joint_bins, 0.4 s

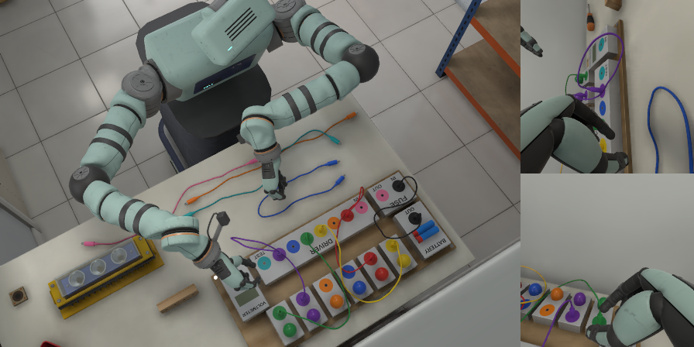R joints 110 75 -63 81 115 -66 76, 711 -216 1022, 11 62 -78, 98 -17 0, 10, tips 13 23 105, 13 55 105, 6 36 63. L joints 133 37 -82 104 101 -103 82, 549 -40 929, 28 41 -87, -79 61 4, 11, tips 13 -22 104, 13 -55 105, 5 -36 62. Torso joints 84. Base. Camera 945 -320 2180, -34 19 -92, 50 86 -1

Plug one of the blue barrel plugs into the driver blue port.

128 128 128 128 128 128 128 34 128 128 128 128 128 128 128 128 128 153 132 97 123 162 94 173 33 128 128 128 128 126 128 128 128 128 128 128 128 128
